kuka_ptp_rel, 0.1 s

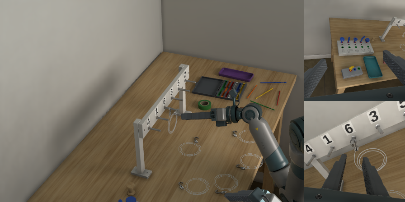R joints -11 14 81 128 -123 68 12, 304 -735 991, 83 -51 -21, -53 -63 -57, 36. L joints 76 31 -33 138 83 -89 -121, 475 25 1236, 39 -73 -57, -70 -63 33, 128. Torso joints 700. Camera 812 815 2155, -19 -81 -55, -96 26 -5

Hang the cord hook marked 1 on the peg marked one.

R: PTP_REL {A1 0.48, A2 0.33, A3 -0.64, A4 -0.81, A5 -0.58, A6 -0.30, A7 -0.27}
R: GRIP(32.2)
